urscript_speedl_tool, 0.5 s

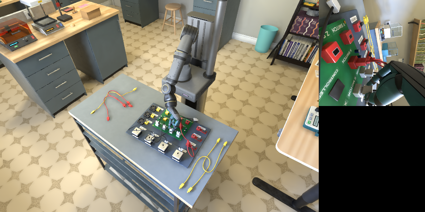R 27 854 624, -35 81 -48, 65 -17 -74, 4, tips 6 27 104, 13 50 106, 6 38 52. Base. Camera 1758, -4 73 68, 100 5 0

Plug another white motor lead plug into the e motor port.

speedl(in_tool([0.005, -0.003, 0.005, -0.01, -0.02, 0.12]), a=5)
rq_move(255)
set_thumb([0.000, 0.000, 0.000])
set_index([0.000, 0.000, 0.000])
set_middle([0.000, 0.000, 0.000])
set_base([0.000, 0.000, 0.000])
